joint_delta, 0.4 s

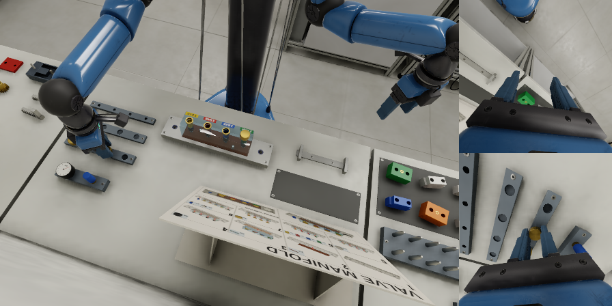R joints 1 22 68 0 -90 54, 568 -223 879, 0 0 -100, 82 58 0, 24. L joints 59 -3 117 0 -114 -24, 249 494 966, 0 0 -100, -57 82 0, 64. Torso joints 796. Base. Camera 783 180 1534, -43 -11 -90, -30 95 3

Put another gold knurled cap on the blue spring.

R491491540500469494476 L501500500500500499500 B500500500
